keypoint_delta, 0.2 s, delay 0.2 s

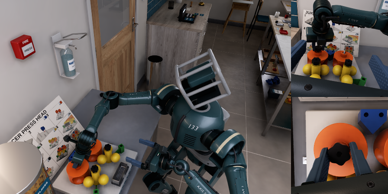R -301 939 652, -37 93 6, 10 -2 99, 35. L -10 776 608, -90 7 44, 44 7 89, 110. Base. Camera 1078, 3 62 78, 100 -4 0

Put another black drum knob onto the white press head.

R496502483507498570513499496 L500500500 B500500500
